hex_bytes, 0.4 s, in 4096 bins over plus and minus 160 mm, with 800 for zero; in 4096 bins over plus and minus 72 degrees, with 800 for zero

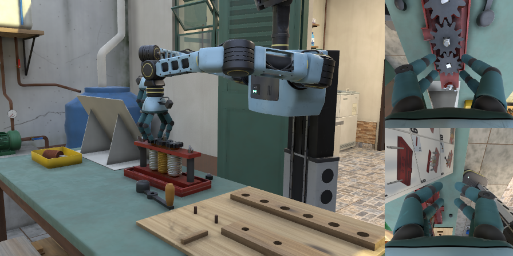R -167 144 1420, 0 100 -1, 73 0 68, 20, tips 19 -18 131, 19 18 131, -19 18 131, -19 -18 131. L -125 210 1196, 0 100 0, -77 0 -64, 45, tips 18 30 130, 19 -31 131, -19 -30 131, -19 30 131. Base. Camera 363, 0 15 99, 100 0 0

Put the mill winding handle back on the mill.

800800800800800800D048008008008008008008008008008008008009A49095D77F480BBB980B8008207FF8007EC8008007E680080081F800800800800
